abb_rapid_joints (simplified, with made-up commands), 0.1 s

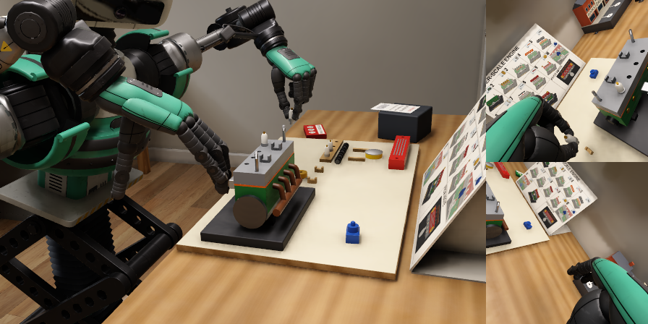R joints 122 93 -76 107 107 -83 -12, 458 -398 1027, 0 1 -100, 87 50 1, 96, tips 15 -12 123, 21 106 124, 4 106 125, -13 107 122, -28 104 102. L joints 137 68 -98 133 88 -67 41, 454 134 973, 3 -2 -100, -89 46 -3, 0, tips 15 -36 124, 17 -57 125, 6 -45 63, -10 -43 56, -22 -42 51. Torso joints 141. Base. Camera 759 -907 1256, -35 87 -34, 93 36 -6
T_ROB_R: MoveAbsJ [122.0,93.4,-76.0,107.3,107.4,-83.0,-12.0], v10, fine, tool0;
T_ROB_R: g_MoveTo 96.0;
T_ROB_R: Set_thumb [15.0,-12.0,123.1];
T_ROB_R: Set_index [21.1,105.6,124.2];
T_ROB_R: Set_middle [4.0,106.3,125.3];
T_ROB_R: Set_ring [-12.5,106.7,121.6];
T_ROB_R: Set_little [-28.1,104.4,102.2];
T_ROB_L: MoveAbsJ [136.6,68.3,-98.5,133.1,87.7,-66.7,41.4], v10, fine, tool0;
T_ROB_L: g_MoveTo 0.0;
T_ROB_L: Set_thumb [15.3,-35.9,124.2];
T_ROB_L: Set_index [17.0,-57.2,125.5];
T_ROB_L: Set_middle [6.3,-44.6,63.0];
T_ROB_L: Set_ring [-9.9,-42.9,56.2];
T_ROB_L: Set_little [-21.8,-41.8,50.8];
Set_torso [141.0];
Set_base [0.0,0.0,0.0];

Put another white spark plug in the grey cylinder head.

T_ROB_R: MoveAbsJ [122.0,93.4,-76.0,107.3,107.5,-83.0,-12.0], v20, fine, tool0;
T_ROB_R: Set_thumb [14.9,-12.0,123.1];
T_ROB_L: MoveAbsJ [137.5,57.2,-95.7,131.6,86.5,-69.7,53.9], v500, fine, tool0;
T_ROB_L: Set_thumb [17.9,-51.0,119.1];
T_ROB_L: Set_index [18.7,-43.0,119.9];
T_ROB_L: Set_middle [6.3,-44.1,63.2];
T_ROB_L: Set_ring [-10.0,-43.3,56.2];
T_ROB_L: Set_little [-21.4,-41.8,50.7];
Set_base [0.1,0.0,0.0];
